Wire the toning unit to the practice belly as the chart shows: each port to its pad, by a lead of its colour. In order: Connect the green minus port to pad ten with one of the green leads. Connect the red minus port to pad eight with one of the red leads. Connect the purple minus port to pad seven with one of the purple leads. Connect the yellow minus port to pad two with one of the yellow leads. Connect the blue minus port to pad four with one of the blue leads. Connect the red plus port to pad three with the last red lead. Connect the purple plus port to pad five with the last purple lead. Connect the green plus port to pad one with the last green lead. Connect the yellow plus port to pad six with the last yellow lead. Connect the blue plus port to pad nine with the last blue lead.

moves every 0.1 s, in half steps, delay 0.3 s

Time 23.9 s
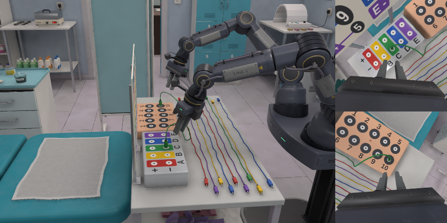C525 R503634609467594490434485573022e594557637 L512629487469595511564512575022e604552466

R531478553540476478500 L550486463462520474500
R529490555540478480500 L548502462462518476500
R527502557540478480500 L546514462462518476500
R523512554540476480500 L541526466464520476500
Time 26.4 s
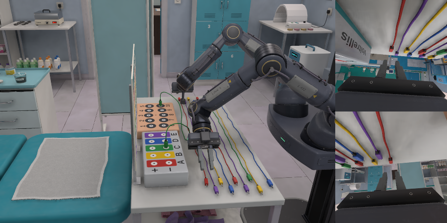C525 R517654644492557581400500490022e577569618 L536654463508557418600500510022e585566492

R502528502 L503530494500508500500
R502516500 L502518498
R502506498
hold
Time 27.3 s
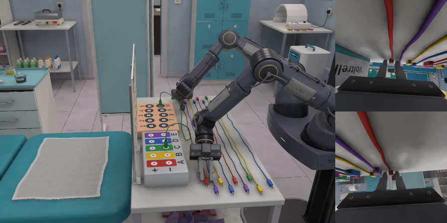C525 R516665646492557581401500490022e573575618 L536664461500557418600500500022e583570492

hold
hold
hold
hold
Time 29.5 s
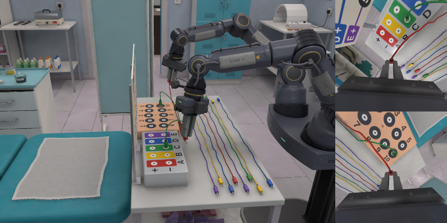C525 R503625602483598511414480547011e586558624 L515622467483597483572524565011e603551470

R467530428458520516500 L457546508538474528500
R472548437458520518500 L473560507538474528500
R486566452464518517500 L493566505532478523500e515522449
R499578470471514513500 L508568505526482519500
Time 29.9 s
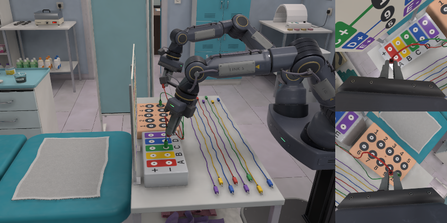C525 R495624585470594484425487565011e585561625 L502622468466594505553515583011e600556464

R515574487483508506500 L522558504515490511500
R528562499 L530546505
R530540501 L528528505
R526522502 L522516502
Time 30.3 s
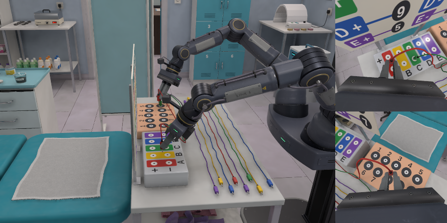C525 R491637574457583465435499576011e583566630 L498636469448583519536501593011e603560454

R516510504e503506510 L514508501
Re499508508
hold
hold
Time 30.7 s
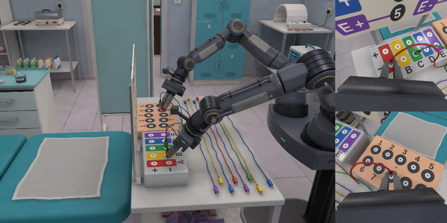C525 R496647574456582463436500577011e584567632 L503643470446582520535500594011e605560452

L502498500
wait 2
R502502500 L502502502
R502508500 L502506502
R502510500 L502510500
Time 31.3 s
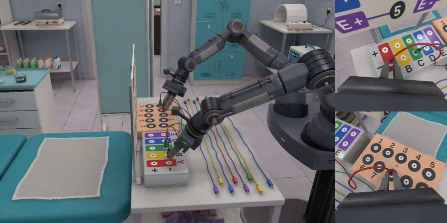C525 R496648574456582464436500577011e584567633 L504644470447582520535500594011e605560452

R504510502500500502500 L502512498
R504512502 L504510498
R504510502 L504510500
R502508500 L504510500
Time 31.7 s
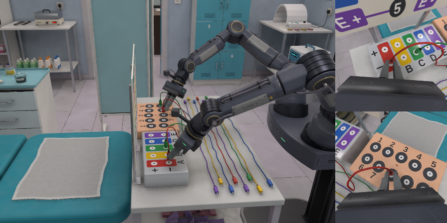C525 R496650574456582463436500577011e583568633 L504646470447582520535500594011e605561452

hold
R502506500500500498500
hold
hold
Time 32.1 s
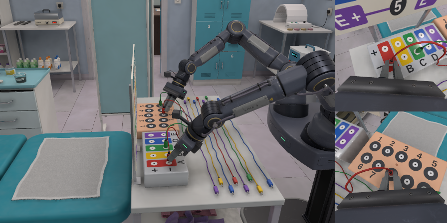C525 R497651574455581463436499577011e583568633 L504647470446582520535501594011e605561451

R502510500 L502512502
R502520500 L502520502
R502526500 L504526500
R504530500 L504532500
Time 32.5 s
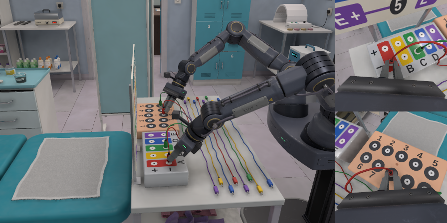C525 R497651574455581463436500577011e583569633 L504648470446582520535500594011e605562451

R504526500
hold
hold
R502510500 L502510500
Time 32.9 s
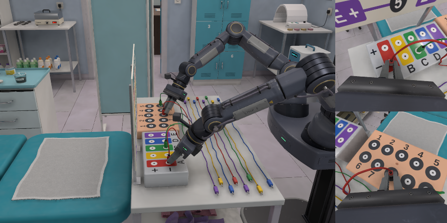C525 R497653574454580463436499577011e582570633 L504649470445581520535501594011e604563450

R502500500 L502500500
R500496500 L502496502
R500494500 L502494502
hold
hold
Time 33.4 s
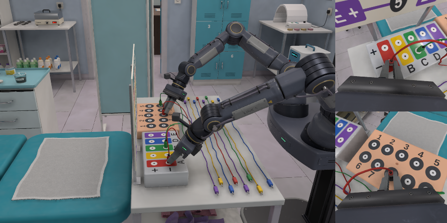C525 R497653574455581463436500577011e582570633 L504649470446582520535500594011e604563451

R500494500500500502511 L502494500502500500511
hold
hold
L502494502500500502500
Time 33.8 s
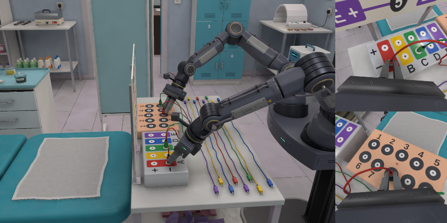C525 R496653574456582463436500577011e582570633 L504649470447582520535500594011e604562451

R504500500
hold
R508488505 L508490497
R519466514 L519474492
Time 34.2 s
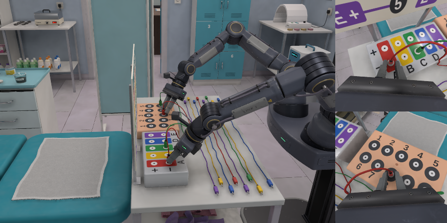C525 R496652574455582463436500577022e582569632 L504648470446582520535500594022e604562451

R530448523506496497500 L529458489494504495500
R533438529517492492500 L535448487485510489500
R533436533527486489500 L533444487476516482500
R533438535536482485500 L533446487468522477500
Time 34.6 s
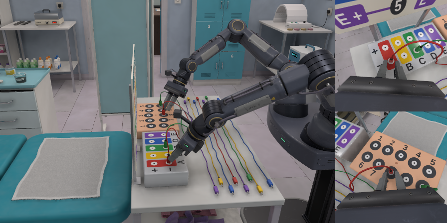C525 R499648576456582464436499577022e585567634 L506645469447582520536500593022e606560451

R532442539540480484500 L536446485464524472500
R534446545542480482500 L538448486464522472500
R535454556542480482500 L542450484464522472500
R534464562542478482500 L546456484464524472500
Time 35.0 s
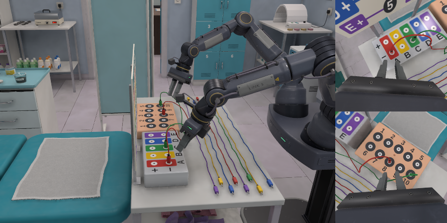C525 R506634583467592478427490568022e591558632 L514633466461592509549512587022e610553456

R532476565542478482500 L550468485464524472500
R530486569542480482500 L556482483462524472500
R530494569542480484500e495500491 L558498483463524470500
R528502569542480484500 L556512485464522472500
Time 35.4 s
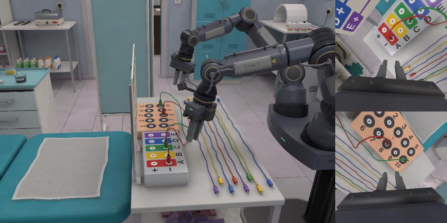C525 R513626595480598503416481551022e593552627 L522624462480597490566521572022e610548463

R526510569542480482500 L549526487464524472500
R526518567542480482500 L542536486464524472500
R522528562542478484500 L533546487462524472500
R519538556542478484500 L525550488464522472500
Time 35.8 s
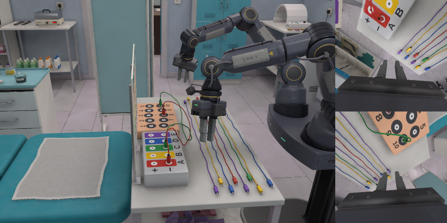C525 R518625610490595531407480532022e594551625 L534624459496594466581523553022e611545468

R517546550542480484500 L521552490464522472500
R514552544542480484500 L515552489464522474500
R511554535538482486500 L511552491466522475500
R506550525533484487500 L507548493472520477500
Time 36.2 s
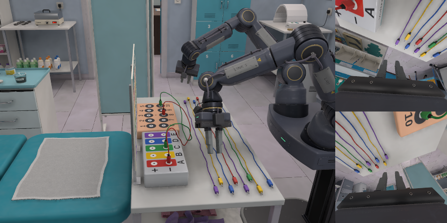C525 R523632624494581558402486510022e591552623 L540635456506581441593516532022e605548473

R504550518529486489500 L507544493478516482500
R505550515521490492500e465542487 L505542492483512488500
R503546512513494495500 L505540494489508493500
R503538510 L502532496
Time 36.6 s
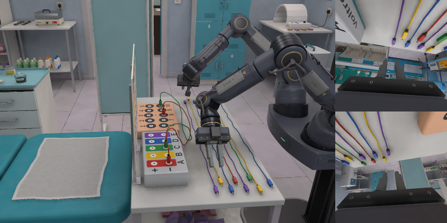C525 R524644631493563577400496494022e583559618 L542646454509563423599504514022e594555481

R502522504 L502518496
hold
hold
hold
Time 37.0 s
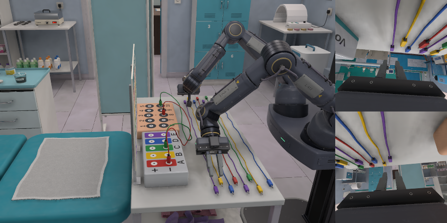C525 R524653633492557582400500491022e578566616 L543653453508557418600500509022e589561484

R501516506500498500500 L503516492e491516491
R499532512 L503532486
R499540512500498500500 L503540488
R501536506 L503536492
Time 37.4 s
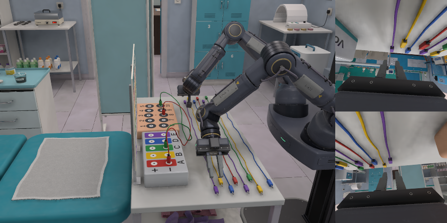C525 R524654633492557581400500490022e577566616 L543654453508558419600500509022e588562484

R504528502500498500500 L502528496
R502516500 L502518498
R502508500
L502502500
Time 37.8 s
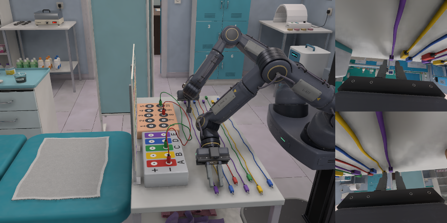C525 R524663636491557581401500489022e575571616 L543663450508558419600500510022e585567483

hold
R502498498500500500478 L502498500500500500478
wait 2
R502498500
L502500500
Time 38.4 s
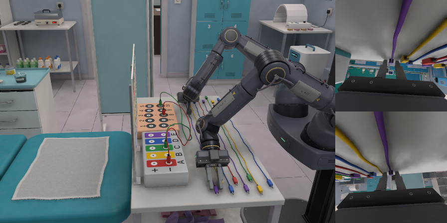C525 R524665636491557581401500489022e574572616 L543664450508558419600500510022e584569483

hold
hold
hold
R501476488 L499476510
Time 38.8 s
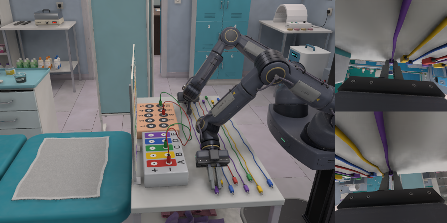C525 R524665636491557581401500488011e574572616 L543664450508557418600500510011e584569483

R500452476496502502500 L496450524504498502500
R497434464485506505500 L491432535513494507500
R496428457477512508500e531458515 L484426541523490512500
R489426449467516513500 L475424548531486517500
R481428442458518514500 L469426553538482520500
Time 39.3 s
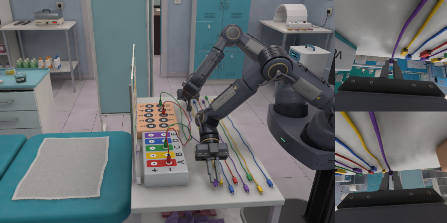C525 R524658632491560580401499490011e576569615 L542658454508560420599501511011e586565484

R478434436456520516500 L464430557540482520500
R474438431456520516500 L458434558540482522500
R470444431456520516500 L456440560540482522500
R467448427454520516500 L452444564542482522500
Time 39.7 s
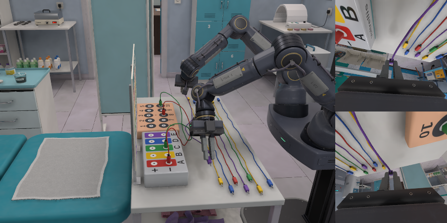C525 R520642620493578563401489503011e583560619 L536642465507578438597510523011e595555480

R465454424454520516500 L448450565542482522500
R465460424456520516500 L447456567540482522500
R463466422456520516500 L445462567540484524500
R461470420456520514500e487518505 L443466567540484524500
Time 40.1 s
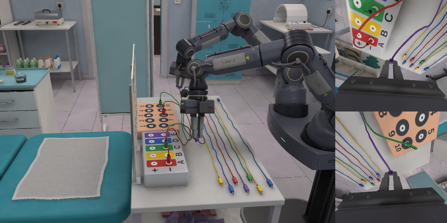C525 R514631605491593535405482523011e586556620 L526629478500594465590515540011e598552477

R459476420456520516500 L441472571542482522500
R459486420456520516500 L439480572542482522500
R460496418456518516500 L439494572540484522500e479530492
R457510420454520516500 L439506571540484524500
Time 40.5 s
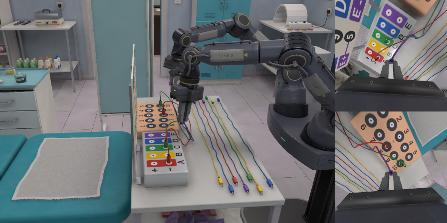C525 R505624587483598505412482544011e585558620 L513621493486599494581515556011e597554476

R459532424454520516500 L441528567542482524500
R466550434458518516500 L448546561540482522500
R480570452464516515500 L465572547533486517500
R497584470473512509500 L487586533525490514500
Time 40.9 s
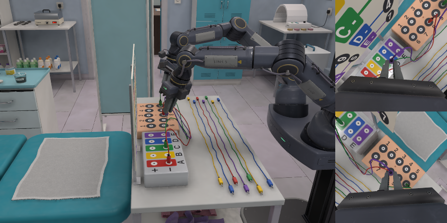C525 R495624570471593477422491561011e582563621 L499621509469593520571508570011e593559475

R517576486485506505500 L510578517
R528558497 L527560509504498502500
R530536501 L532538505
R526520502 L526522502
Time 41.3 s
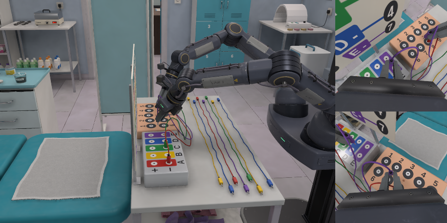C525 R491640561460582460429500571011e579570625 L493636518456582536564500577011e590566471

R516508502 L516508502
hold
hold
hold
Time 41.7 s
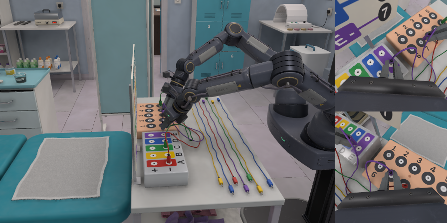C525 R497647561459582459429500571011e580570627 L498644519456582536563500578011e591566469

R502498500
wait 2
R500504500 L502504498
R500508500 L502510498
R502512500 L502514500
R502510500e496512504 L504512500
R502512500500500502500e496512504 L504512498
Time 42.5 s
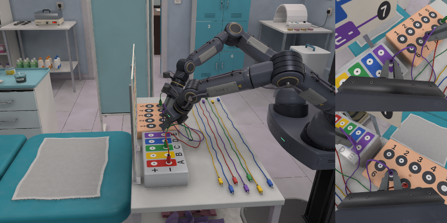C525 R497647561460582459429500571011e580570628 L498644519456582536563500577011e591566468

R502510500e496510502 L504512498
R502510500 L504510500
hold
hold
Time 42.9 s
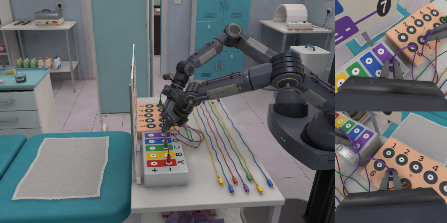C525 R497650561459582459429500571011e579571628 L498646519455582536563500578011e590567468

hold
hold
R502512500 L504512500
R502522500 L502522500
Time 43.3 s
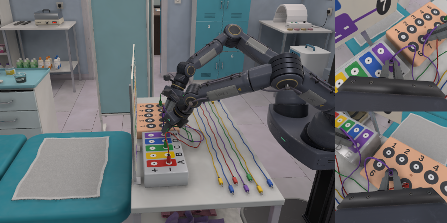C525 R497651561459581459429500571011e579572628 L498648519455582536563500578011e590567468

R502528500 L504528500
R502532500 L504532498
hold
L504524498498502496500
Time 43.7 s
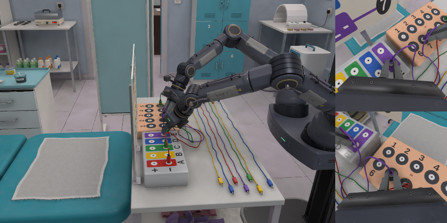C525 R497651561458581459429499571011e579572628 L498648519455581537563500578011e590568468

hold
hold
R502510500 L502512500
R500500500 L502502500
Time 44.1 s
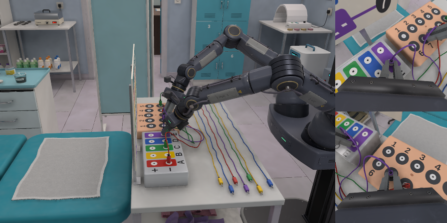C525 R497653561458580458429499571011e578573628 L498649519454580537563500577011e589569467

R500496500 L500498500
R500494500 L500496500
hold
hold
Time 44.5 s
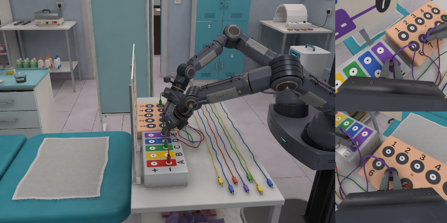C525 R497653561459581459429500570011e578573628 L498649519455581537564500577011e589569468

R500494498500500502511 L502496500500500502511
hold
hold
R502498500500500500500 L502496500
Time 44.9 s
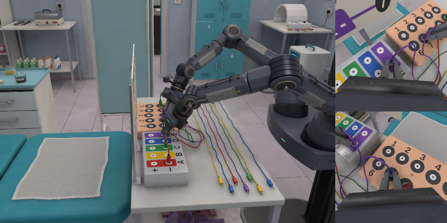C525 R497652561460582459429500570011e578573628 L498649519456582537564500577011e589568468

hold
hold
R509486507 L509488495
R520464518 L519470486
R529442529506498499500 L530448477494502497500
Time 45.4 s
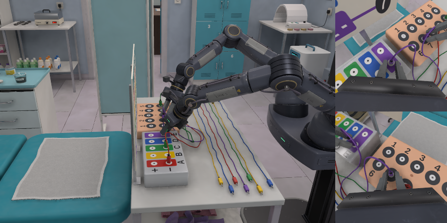C525 R497652561459582459429500570022e578573628 L498649519456582537564500577022e589568468

R536426540517492494500 L537434471485506491500
R541422550529486489500 L541428466473512485500
R542424562540482486500 L546426458462516480500
R543434574546480484500 L553434451456518478500
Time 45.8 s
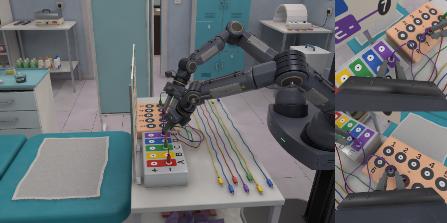C525 R500645564460583460429499570022e583567630 L501643516456583536564501577022e594563466

R542452584548480482500 L555448445456518476500
R539466592548478482500e511482491 L560462437456518476500
R537480598548478482500e507490495 L564476436454520476500
R538488602550478483500e507490493 L567488434454520476500
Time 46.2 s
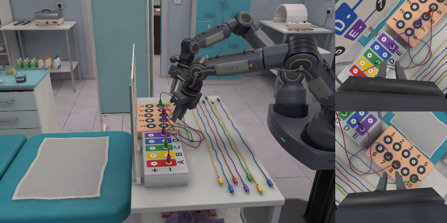C525 R509630577472594480420489559022e591556629 L511628508471594517573510568022e600553471

R537494598548480482500e505492492 L565500434456518476500
R535502600550480483500 L565510432454518476500
R533512600550478483500 L562520436454520476500
R531520595548478482500 L558528437454520476500e493502511
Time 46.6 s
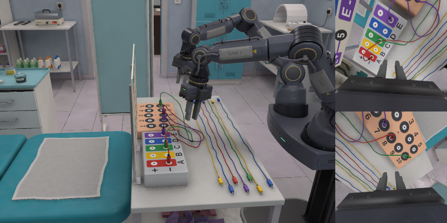C525 R517624598484598511410482540022e594552628 L524622494488599488584516552022e604548475

R529528591548480482500 L554538441454518476500
R528540587550480483500 L547550446456518476500
R524552583550478483500 L543560452456518476500
R519560570546480484500 L534564459458518478500
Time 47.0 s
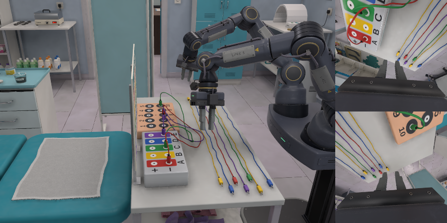C525 R524627619492590543403483519022e595551627 L537626480501590457593515534022e605546477

R515562554540482486500 L523562470462516480500
R510564539531486489500e456544494 L514560477471512485500
R505564527521490494500e460546498 L512558483481508490500
R504556518512494497500 L509550487490504495500
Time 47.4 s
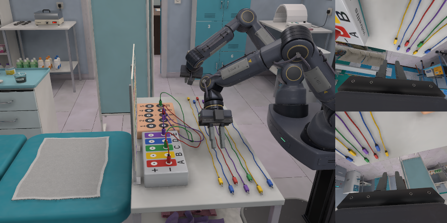C525 R528637637494571571400492499022e591554626 L546639469508571430598506517022e598551483

R503542510 L505540490496502498500
R504524504 L503524494
R504508502
hold
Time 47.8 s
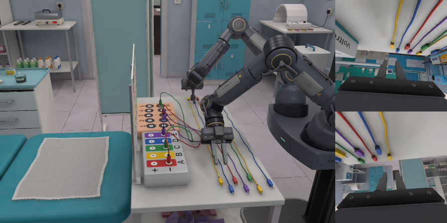C525 R529651644492558581400499490022e583562625 L548651465508558419599500510022e590559488

hold
hold
R499514506500502500500 L503516490
R499532514 L504532482
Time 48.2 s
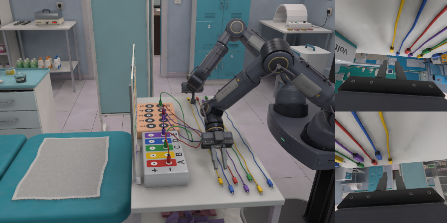C525 R530654645491557581401499490022e582564625 L548654465508557418600500510022e589561488

R498540516500502500500 L504540484
R501536510500502500500 L503538490
R504526504 L502530496
R502516500 L502518498
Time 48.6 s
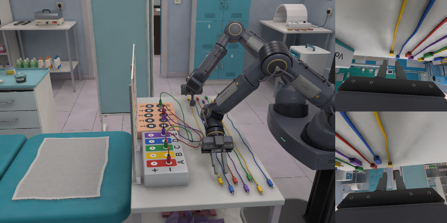C525 R529659647492558581400500491022e580567625 L548659463508557419600500510022e587563488

R502508498
R502502498
hold
R502498500500500500478 L502500500500498500478
